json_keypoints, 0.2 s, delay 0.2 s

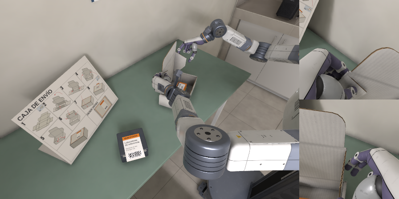R 642 -160 183, 3 50 -87, 100 -5 1, 52, tips 15 15 124, 24 84 126, 6 79 125, -9 40 66, -22 39 59. L 665 40 192, 28 -91 -29, -95 -31 5, 2, tips 14 -37 123, 20 -53 125, 3 -54 125, -11 -57 119, -27 -62 109. Base. Camera 353 644 764, 36 -56 -75, -84 -54 0
{"right": {"points": [638.0, -219.8, 286.3, 606.1, -157.9, 182.2, 677.9, -161.5, 182.9], "thumb": [14.9, 14.5, 124.1], "index": [24.4, 83.6, 126.0], "middle": [6.2, 79.3, 125.2], "ring": [-9.5, 39.6, 65.9], "little": [-21.7, 39.2, 59.1]}, "left": {"points": [630.8, 149.8, 227.7, 654.5, 36.9, 192.8, 675.1, 43.7, 191.8], "thumb": [13.8, -36.8, 122.9], "index": [19.9, -52.6, 124.6], "middle": [3.4, -54.5, 124.8], "ring": [-11.3, -56.7, 119.4], "little": [-27.4, -62.3, 108.6]}, "base": [0.0, 0.0, 0.000]}

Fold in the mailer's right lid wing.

{"right": {"points": [610.6, -214.5, 279.5, 586.7, -150.6, 174.9, 655.2, -157.1, 178.0], "thumb": [15.0, 13.8, 124.2], "index": [25.2, 77.3, 124.7], "middle": [5.8, 79.7, 125.2], "ring": [-9.4, 39.6, 65.3], "little": [-21.5, 39.2, 59.1]}, "left": {"points": [617.1, 145.8, 221.1, 644.6, 33.7, 186.9, 663.6, 39.9, 187.7], "thumb": [18.2, -65.6, 109.9], "index": [19.5, -36.6, 117.1], "middle": [4.8, -44.5, 120.1], "ring": [-11.2, -49.8, 115.9], "little": [-27.3, -62.2, 108.6]}}
